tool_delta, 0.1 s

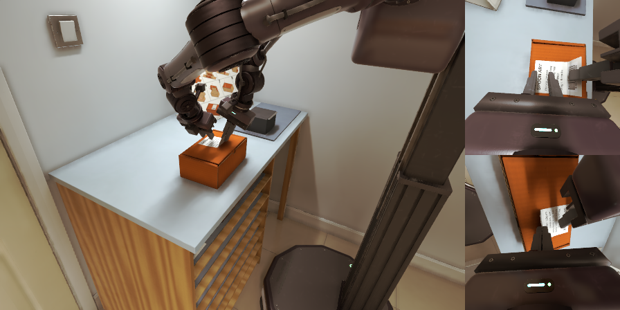R -7 394 785, -31 94 15, -84 -35 41, 0. L -71 399 806, 28 79 55, 90 -1 -45, 22. Base. Camera 513, 2 51 86, 100 -4 0

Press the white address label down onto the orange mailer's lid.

R500500500500500500500 L497500507 B500500500
